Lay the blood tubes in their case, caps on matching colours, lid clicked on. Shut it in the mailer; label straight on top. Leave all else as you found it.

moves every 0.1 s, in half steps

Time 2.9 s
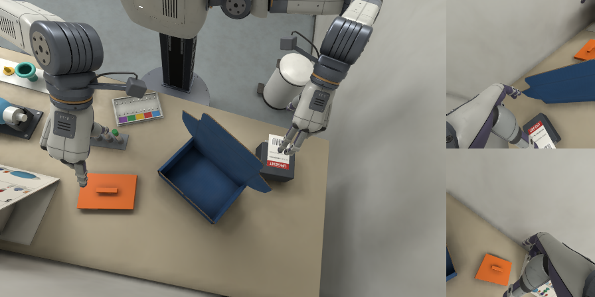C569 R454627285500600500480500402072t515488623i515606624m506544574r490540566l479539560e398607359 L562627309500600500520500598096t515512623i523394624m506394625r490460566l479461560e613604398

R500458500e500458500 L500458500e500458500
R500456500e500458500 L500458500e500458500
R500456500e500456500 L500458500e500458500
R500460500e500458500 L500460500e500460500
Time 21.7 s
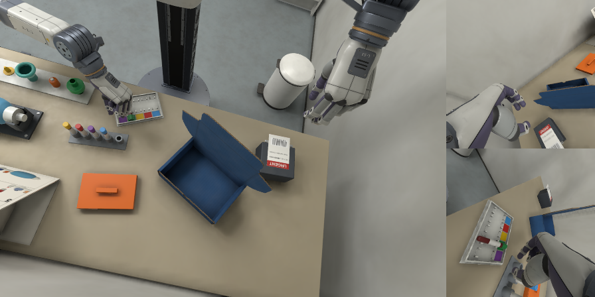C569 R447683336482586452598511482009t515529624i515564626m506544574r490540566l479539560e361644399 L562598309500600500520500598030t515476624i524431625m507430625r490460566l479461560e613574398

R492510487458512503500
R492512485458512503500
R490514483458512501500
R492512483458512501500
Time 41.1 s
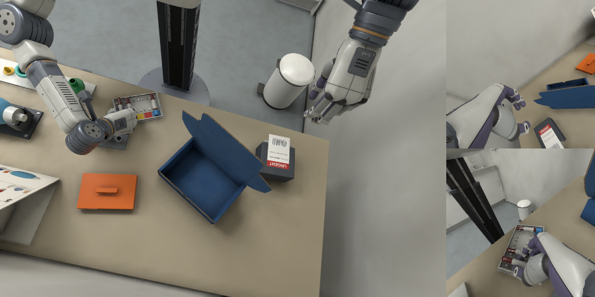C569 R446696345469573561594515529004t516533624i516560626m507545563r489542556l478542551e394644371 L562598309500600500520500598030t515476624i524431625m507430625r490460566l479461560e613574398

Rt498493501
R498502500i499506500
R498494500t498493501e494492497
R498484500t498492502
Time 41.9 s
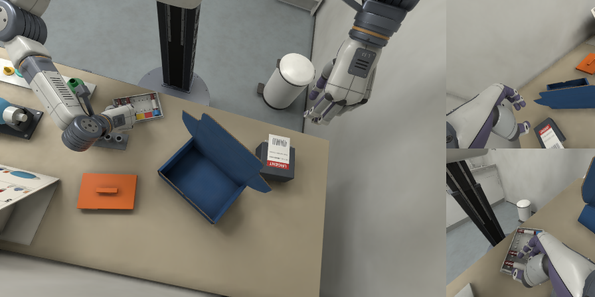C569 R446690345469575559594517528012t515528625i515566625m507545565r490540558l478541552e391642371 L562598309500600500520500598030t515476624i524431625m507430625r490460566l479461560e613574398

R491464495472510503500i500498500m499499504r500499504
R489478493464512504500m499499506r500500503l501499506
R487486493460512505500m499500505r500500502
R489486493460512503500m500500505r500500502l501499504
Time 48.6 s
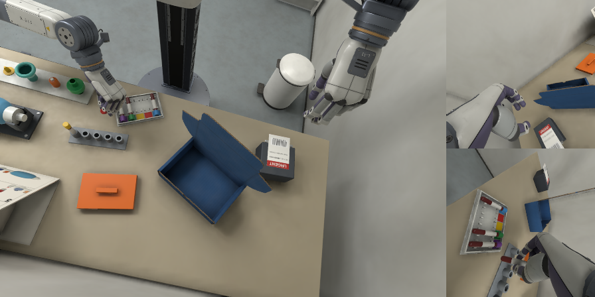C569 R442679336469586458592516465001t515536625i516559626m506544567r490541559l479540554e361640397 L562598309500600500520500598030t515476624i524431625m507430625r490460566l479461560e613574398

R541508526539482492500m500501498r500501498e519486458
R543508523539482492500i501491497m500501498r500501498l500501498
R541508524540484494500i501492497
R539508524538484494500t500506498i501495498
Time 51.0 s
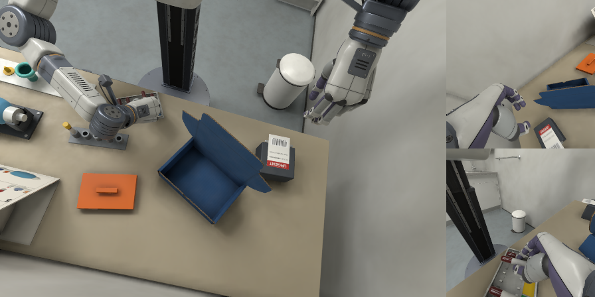C569 R466692352484583553596500529001t515535625i516559626m506544568r490542560l479541555e395646372 L562598309500600500520500598030t515476624i524431625m507430625r490460566l479461560e613574398

R498528500487504495500
R498526500488504497500
hold
R500506500t501504499i501496499
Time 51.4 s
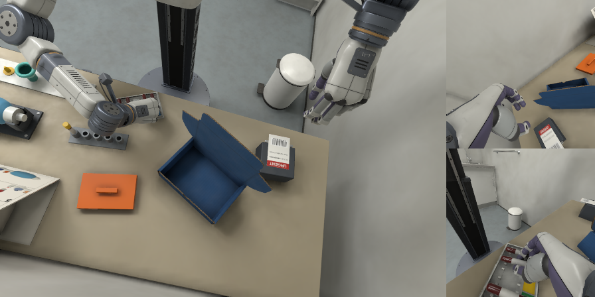C569 R466696352486587548596500527001t515535625i516559626m506544568r490542560l479541555e392648375 L562598309500600500520500598030t515476624i524431625m507430625r490460566l479461560e613574398

R500500500500500498500t500501500i500499500
Rt500499500i500501500
R500500500t500497500i500503500
Rt500496500i499504500
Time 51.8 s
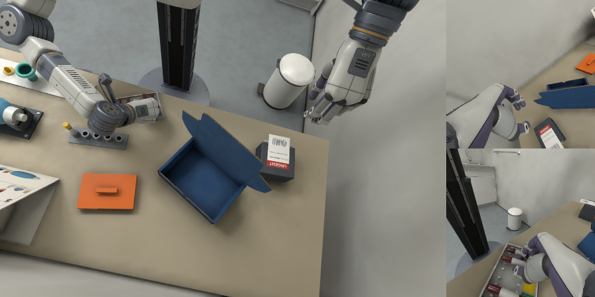C569 R466696352487587547596499527004t515533625i516561626m506544568r490542560l479541555e392648375 L562598309500600500520500598030t515476624i524431625m507430625r490460566l479461560e613574398

hold
Ri500501500m500500501r500500501l500500501
Ri500501500
Ri500502500
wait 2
Ri499502500
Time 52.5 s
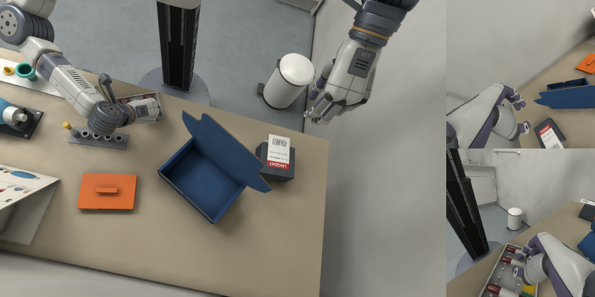C569 R466696352487587548596499527007t515531625i516562626m506544569r490542561l478541555e392648375 L562598309500600500520500598030t515476624i524431625m507430625r490460566l479461560e613574398

hold
hold
Ri499503500
hold
R500496500
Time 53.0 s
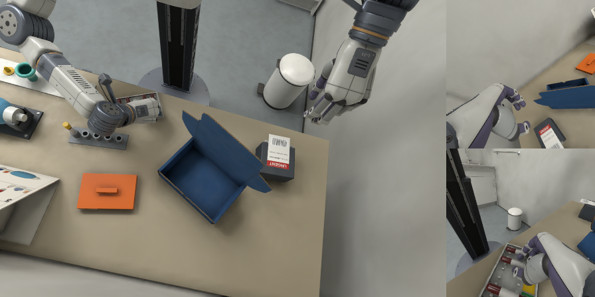C569 R466696352487587548596499527007t515531625i515563625m506544569r490542561l478541555e392648375 L562598309500600500520500598030t515476624i524431625m507430625r490460566l479461560e613574398

R500488500i499503501
R500480500
R500480500e493486495
R496474500496502502500t500498500m500500502r500500502l500500501
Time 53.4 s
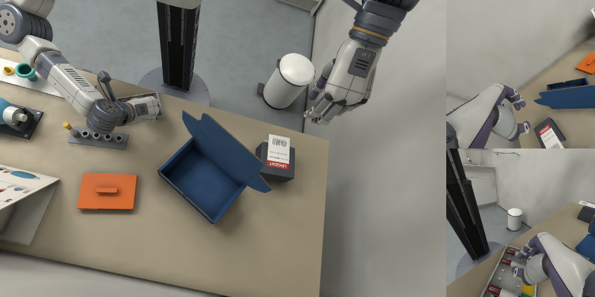C569 R466693352487587547596499527009t515531625i515566626m506544569r490542561l478541555e391647374 L562598309500600500520500598030t515476624i524431625m507430625r490460566l479461560e613574398

R490462497488506503500i500499499l500499503
R481460494478510504500m500500502r500500502
R473470491468514506500t500500499m500500502r500500502l501499503
R469484491464518506500m500500502l501500501
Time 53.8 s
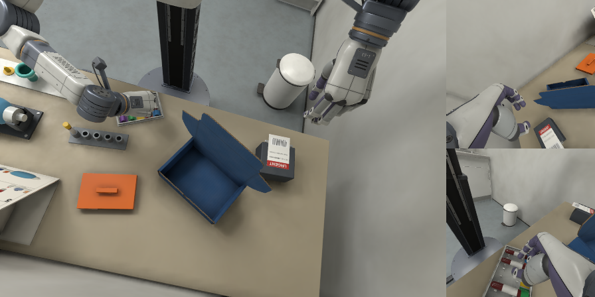C569 R463687350487592537598505521010t515529625i515565625m507544571r490542564l478539559e384643376 L562598309500600500520500598030t515476624i524431625m507430625r490460566l479461560e613574398

R467488490462518506500m500500502r500499501l500500501
R467488490462518506500m500500502r500499501
R466488488460518507500
R469490489460518506500r500499501
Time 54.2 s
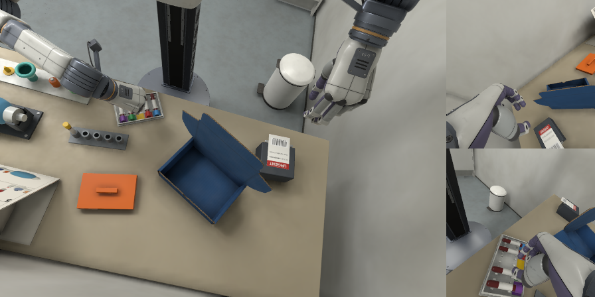C569 R457685347486598513599513506010t515529624i515565625m507544573r490541565l478539559e373640382 L562598309500600500520500598030t515476624i524431625m507430625r490460566l479461560e613574398

R467492490462518506500
R467492490462518506500
R464494488462520506500
R464496488461518508500
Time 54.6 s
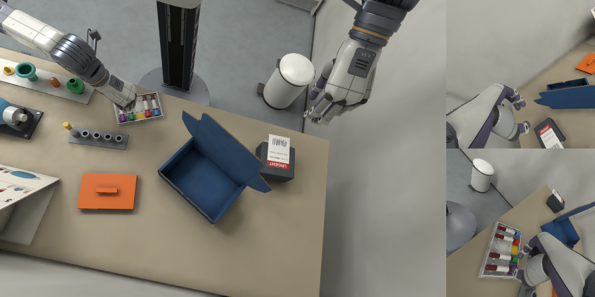C569 R450683344483598489598516490010t515529624i515565625m507544574r490540566l478539560e364638390 L562598309500600500520500598030t515476624i524431625m507430625r490460566l479461560e613574398

R460498486461518508500
R460500486461518508500
R460502484460520506500
R458506485462518506500
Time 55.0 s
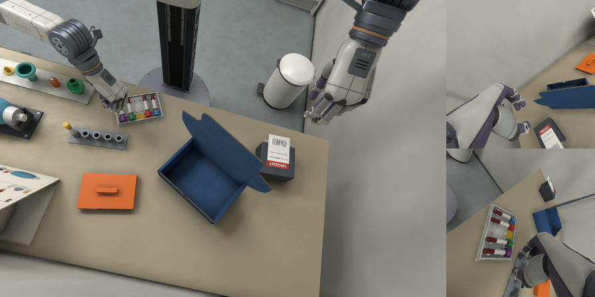C569 R442683340475591467595516473010t515529624i515565625m507544574r490540566l478539560e359639399 L562598309500600500520500598030t515476624i524431625m507430625r490460566l479461560e613574398

R456508483462518506500
R456510481461518508500
R453510479461518508500
R453512479461518508500
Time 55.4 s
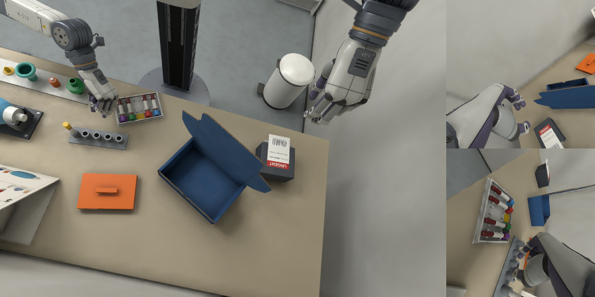C569 R433684335466579448590511458010t515529624i515565625m507544574r490540566l478539560e355642409 L562598309500600500520500598030t515476624i524431625m507430625r490460566l479461560e613574398

R451512479461518508500
R454514481462518506500
R458512481464518506500
R470508485472512505500e505518528
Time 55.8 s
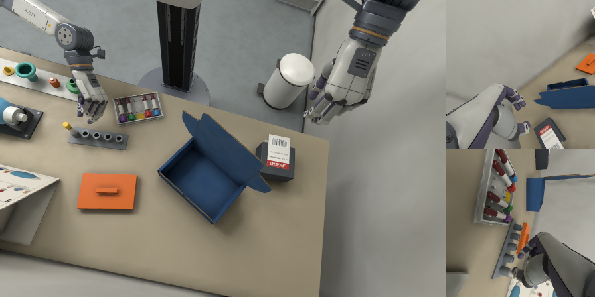C569 R423686331456563435584502445010t515529624i515565625m507544574r490540566l478539560e355647419 L562598309500600500520500598030t515476624i524431625m507430625r490460566l479461560e613574398

R485504492
R496500496
hold
hold
hold
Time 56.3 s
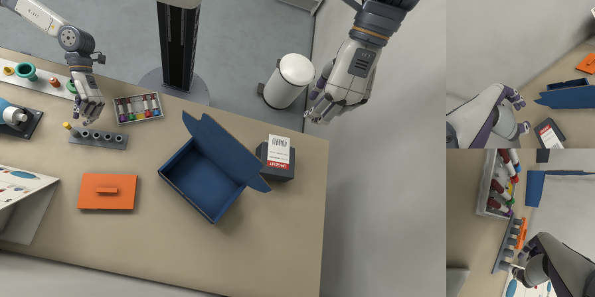C569 R422686330454558433582500443010t515529624i515565625m507544574r490540566l478539560e355648421 L562598309500600500520500598030t515476624i524431625m507430625r490460566l479461560e613574398

R493504489
R483508476500502500500
R476510468
R479510470
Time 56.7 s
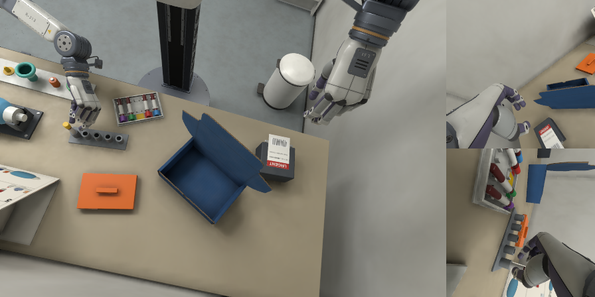C569 R418687325453558433582500443010t515529624i515565625m507544574r490540566l478539560e355647420 L562598309500600500520500598030t515476624i524431625m507430625r490460566l479461560e613574398

R481510474
R485508478
R490504487500500502500
hold
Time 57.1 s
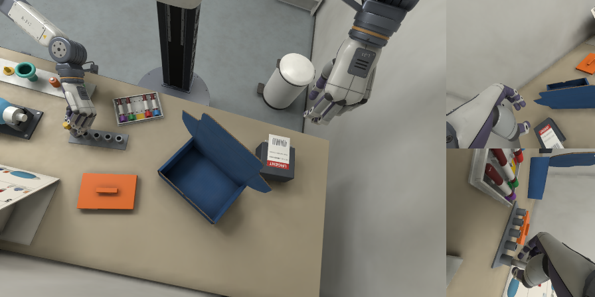C569 R416689322453557433582500443010t515529624i515565625m507544574r490540566l478539560e355647418 L562598309500600500520500598030t515476624i524431625m507430625r490460566l479461560e613574398

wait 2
Rt500504500i500496500
hold
Ri501496500
Rt500503500i501495500
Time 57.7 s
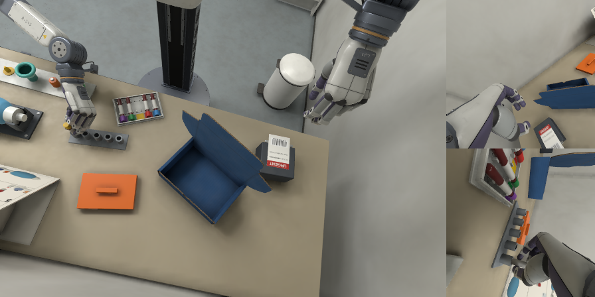C569 R416689322453557433582500443004t515533624i515561625m507544574r490540566l478539560e355647418 L562598309500600500520500598030t515476624i524431625m507430625r490460566l479461560e613574398

Rt500503500
Rt500504500i500495500
Rt500503499i500497499
Rt501507498i501493497m500500497r500500497l501500498
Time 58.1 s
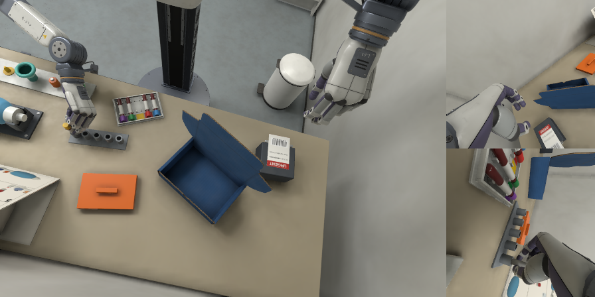C569 R416689322453557433582500443002t515534625i516559626m507544574r490540566l478539560e355647418 L562598309500600500520500598030t515476624i524431625m507430625r490460566l479461560e613574398

Rt501508497i501492497
Rt501509497i502491497m500500497r500500497l501500497
Rm500500497r500500497
Rm500500497r500500497l501500498
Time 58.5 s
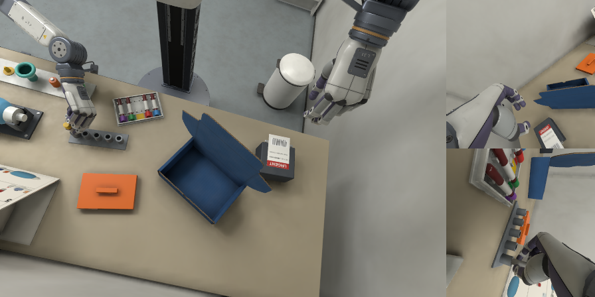C569 R416689322453557433582500443001t515535624i516558625m507544570r490540562l479539556e355647418 L562598309500600500520500598030t515476624i524431625m507430625r490460566l479461560e613574398

Rm500500497r500500497l500500498
R500496500
R500478500m500500497r500500497l500500498
R500456500
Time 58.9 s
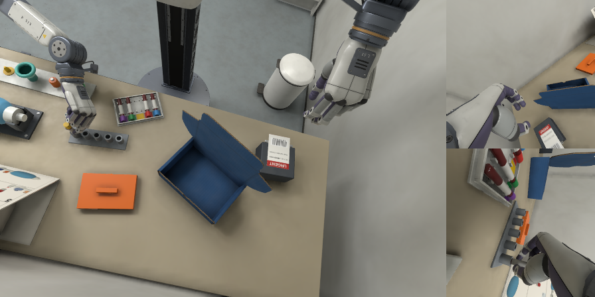C569 R416687322453557433582501443001t515535624i517558625m507544567r490540559l479540554e355646418 L562598309500600500520500598030t515476624i524431625m507430625r490460566l479461560e613574398

R500448500m500500497r500501498l500501498
R502452502
R516462518506498499500
R534470534512494497500t501508498m500501498r499501499l500501499
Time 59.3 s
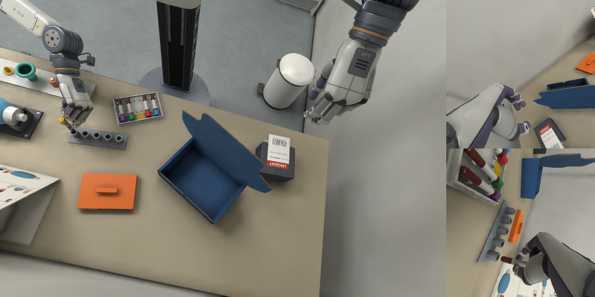C569 R417678323453558433582501443001t515535624i517558625m507544564r491541557l478541552e353643417 L562598309500600500520500598030t515476624i524431625m507430625r490460566l479461560e613574398

R545484539524490495500
R546496531532486494500
R545504525538484494500r500502499l500501499e501474454
R545506523540482494500
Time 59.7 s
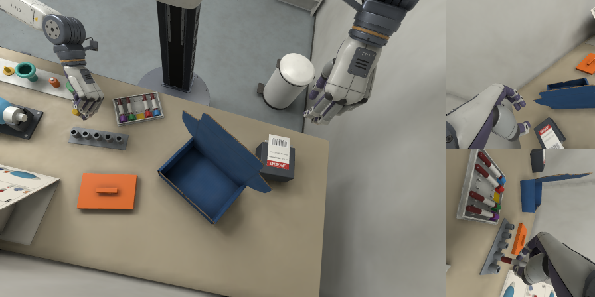C569 R426677330461571442587508451002t515535624i517558625m507545562r490542556l478542551e353640411 L562598309500600500520500598030t515476624i524431625m507430625r490460566l479461560e613574398

R543506521540484494500
R543506521540484494500
R543506523539484492500
R545508523539482492500
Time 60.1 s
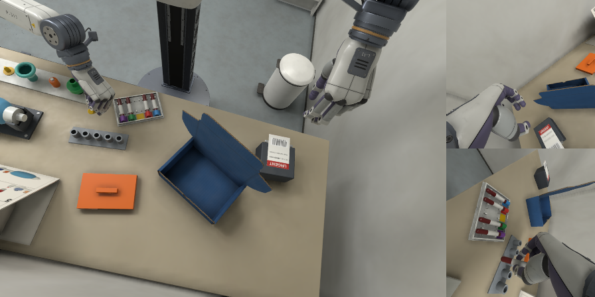C569 R435679335469586459592516465002t515535624i517558625m507545562r490543556l478542551e355636401 L562598309500600500520500598030t515476624i524431625m507430625r490460566l479461560e613574398

R545508521540482494500
R545508521540482493500
R543506521538484494500
R540508520537484492500
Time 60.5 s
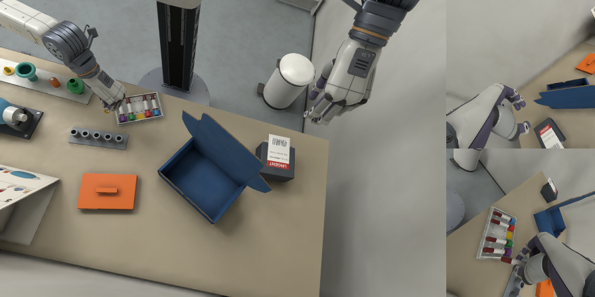C569 R443681340477595479596519481002t515535624i517558625m507545562r490543556l478542551e360636393 L562598309500600500520500598030t515476624i524431625m507430625r490460566l479461560e613574398

R538510518539484492500
R536512514540484494500
R532512513538484494500
R527514511538482494500
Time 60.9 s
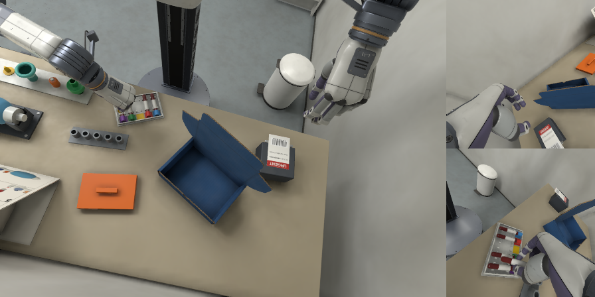C569 R451683344482598502598518496002t515535624i517558625m507545562r490543556l478542551e367637385 L562598309500600500520500598030t515476624i524431625m507430625r490460566l479461560e613574398

R523516509540482494500
R521518508540484493500
R521518506540484494500
R519520506538484494500
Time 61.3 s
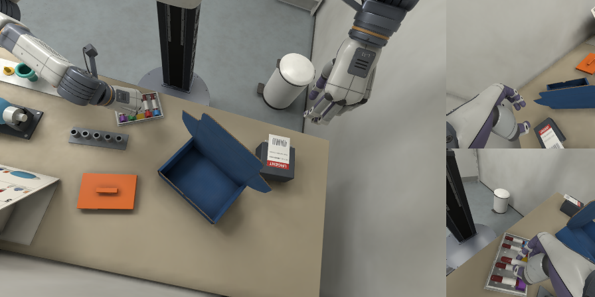C569 R455686347484595527598513512002t515535624i517558625m507545562r490543556l478542551e376640379 L562598309500600500520500598030t515476624i524431625m507430625r490460566l479461560e613574398

R517520504538484494500
R517520504538484494500
R517518504536484494500
R517516504532486494500t502509498i500492498
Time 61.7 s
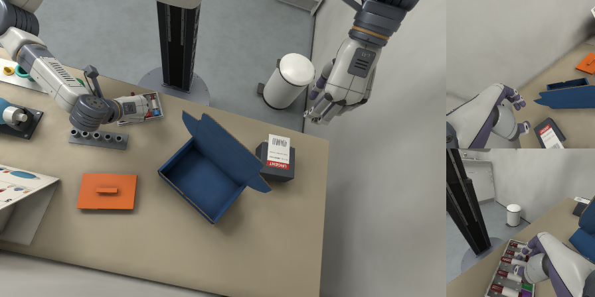C569 R459689349484586548597504525002t515535624i517558625m507545562r490543556l478542551e387643374 L562598309500600500520500598030t515476624i524431625m507430625r490460566l479461560e613574398

R510512503520490496500
hold
hold
hold
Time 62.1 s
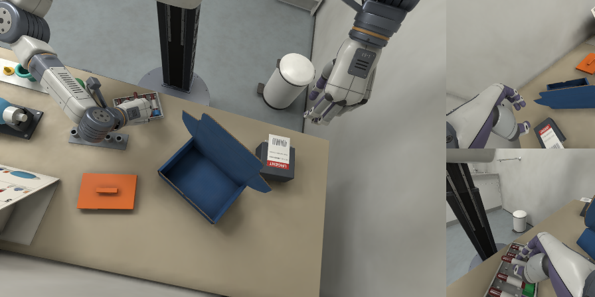C569 R460691350483582555595500530001t516535624i516559626m507545562r490543556l478542551e392644372 L562598309500600500520500598030t515476624i524431625m507430625r490460566l479461560e613574398

hold
hold
R500510500498500500500
R498522502494500499500
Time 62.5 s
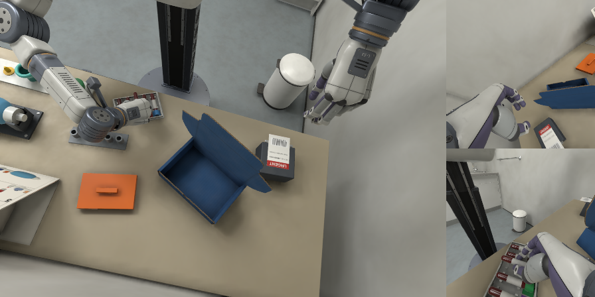C569 R460692350483582554595500530001t516535624i516559626m507545562r490543556l478542551e392644372 L562598309500600500520500598030t515476624i524431625m507430625r490460566l479461560e613574398

R496530502492500499500
R498526500492500497500
R500516500
Rt500506498i501493498
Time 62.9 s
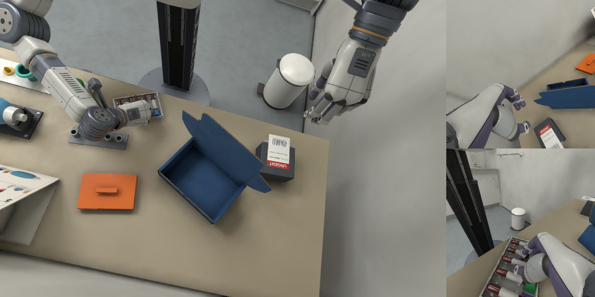C569 R459696350484585550595500530001t516535624i516559626m507545562r490543556l478542551e391646374 L562598309500600500520500598030t515476624i524431625m507430625r490460566l479461560e613574398

Rt500502499i500498499
R500500500t500499500i500501500
Rt500497500i499503500
Ri500503500
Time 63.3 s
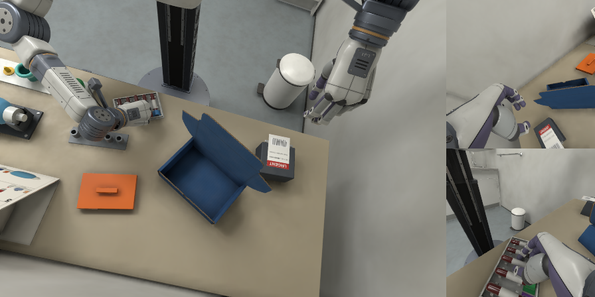C569 R459696350484585550595500530005t515533624i515561626m507545562r490543556l478542551e391646374 L562598309500600500520500598030t515476624i524431625m507430625r490460566l479461560e613574398

hold
Ri500502500m500500501r500500501l500500501
hold
hold
hold
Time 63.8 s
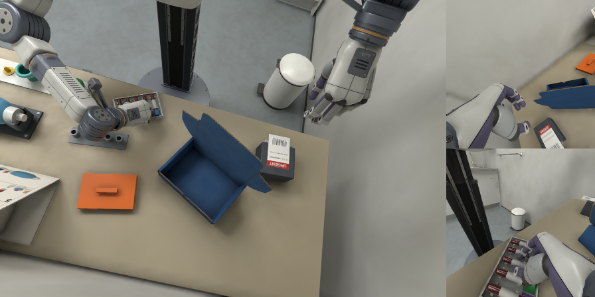C569 R459696350484585550595500530006t516533624i516562626m507545563r490543557l478542552e391646374 L562598309500600500520500598030t515476624i524431625m507430625r490460566l479461560e613574398

R500492500t500498500
R500482500i499501500
R500478500e491486495
R500478500t500495500i499505500m500500502r500498503l501498502
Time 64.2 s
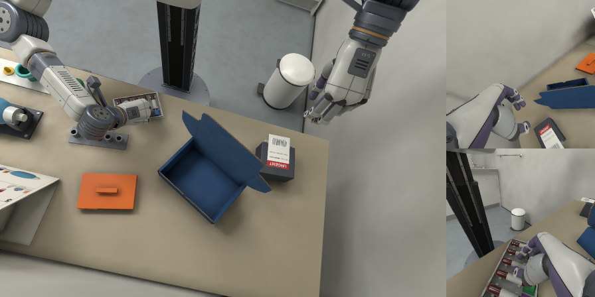C569 R459694350484585550595500530008t515531624i515563626m507545563r490543557l478542552e390645374 L562598309500600500520500598030t515476624i524431625m507430625r490460566l479461560e613574398

R500472500m500499507r500499503l501497505
R500464500m500499505r500497504l501498505
R500464500m500497505r500499506l500500503
R500470500i501499499m499499504l500500502
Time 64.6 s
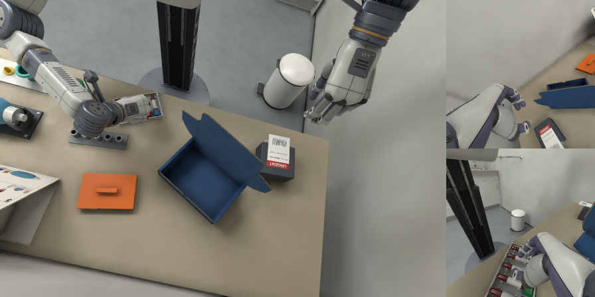C569 R460688350484585550595500530014t515527624i514568626m507543569r490540562l478540557e388643373 L562598309500600500520500598030t515476624i524431625m507430625r490460566l479461560e613574398

R500482500m499499503l500500502
Rm500500502r500500502
Rm500501502
Rl501500501
hold
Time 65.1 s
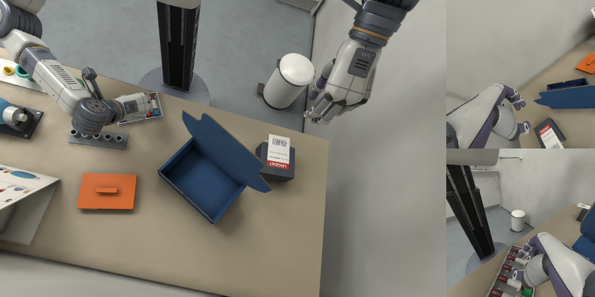C569 R460685350484585550595500530014t515526624i516567625m506543574r490540566l479540559e388642373 L562598309500600500520500598030t515476624i524431625m507430625r490460566l479461560e613574398

Rm500501501
Rl500499500
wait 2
R495490472490504499500t500487500i500513500
R487480443480506498500t500477500i500523500
R480468416470510497500
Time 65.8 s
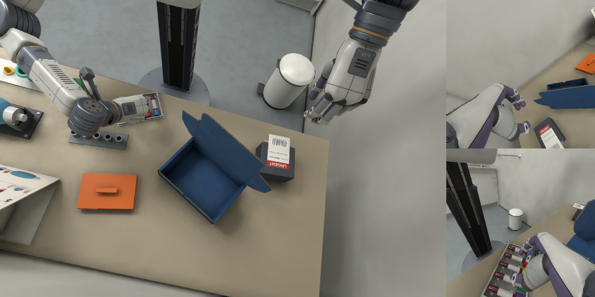C569 R459684345486588545596501528031t515515625i515579625m506544574r490540566l479539559e388640372 L562598309500600500520500598030t515476624i524431625m507430625r490460566l479461560e613574398

R479466406467510496500
R479466400463512494500e492462483
R479470402463512494500
R479478400463512496500
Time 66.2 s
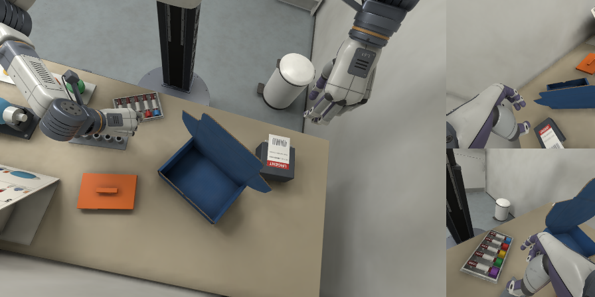C569 R455678325492597525598503520048t515503624i516590625m506544574r490540566l479539559e386634369 L562598309500600500520500598030t515476624i524431625m507430625r490460566l479461560e613574398

R478486398463512496500
R478494398463510494500
R479502400463512494500
R479512400461512494500
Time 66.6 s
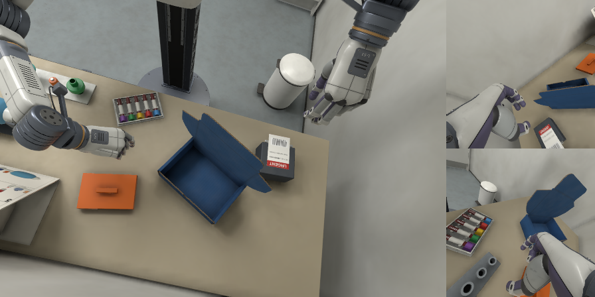C569 R451676304497600501599503511049t515503624i516590625m506544574r490540566l479539559e388631367 L562598309500600500520500598030t515476624i524431625m507430625r490460566l479461560e613574398

R479518400461512496500e511496493
R479522402463512496500
R481522408465510496500
R486518427473508495500
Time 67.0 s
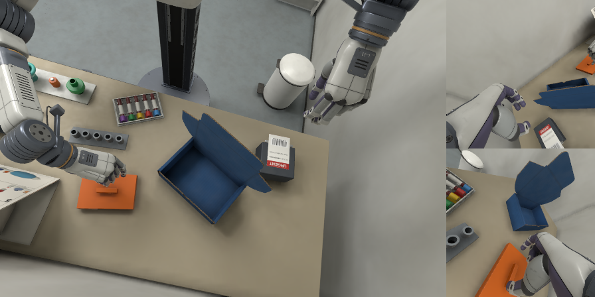C569 R447680284499597477600501503049t515503624i516590625m506544574r490540566l479539559e392631365 L562598309500600500520500598030t515476624i524431625m507430625r490460566l479461560e613574398

R490514451482506498500
R495508474490504499500
hold
R500500500498500500500
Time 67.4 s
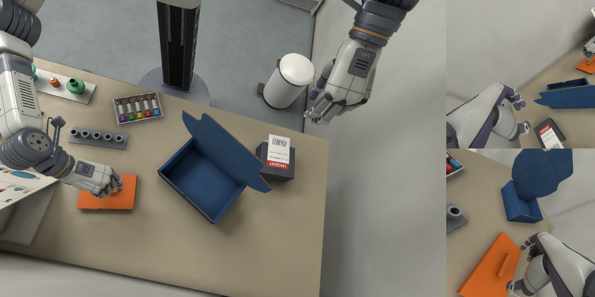C569 R446681277500595469600500500049t515503624i516590625m506544574r490540566l479539559e394632364 L562598309500600500520500598030t515476624i524431625m507430625r490460566l479461560e613574398

hold
hold
hold
R500518500
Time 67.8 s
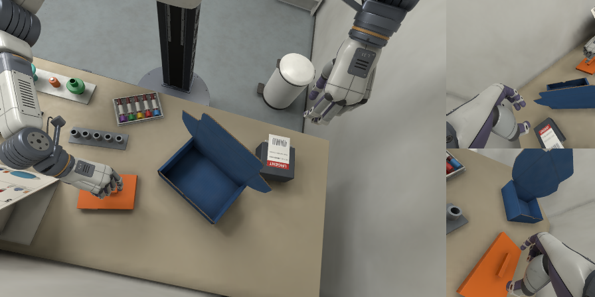C569 R446681277500595469600501500049t515503624i516590625m506544574r490540566l479539559e394632364 L562598309500600500520500598030t515476624i524431625m507430625r490460566l479461560e613574398

R500534500
R500544500
R500542500500500498500
R500538500
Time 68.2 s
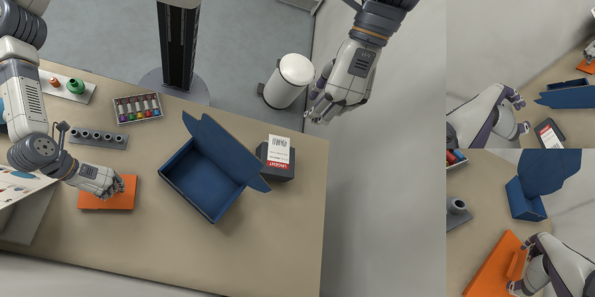C569 R446689277500595469600500500049t515503624i516590625m506544574r490540566l479539559e396635365 L562598309500600500520500598030t515476624i524431625m507430625r490460566l479461560e613574398

R500532502
R500518500
R500508500
hold
hold
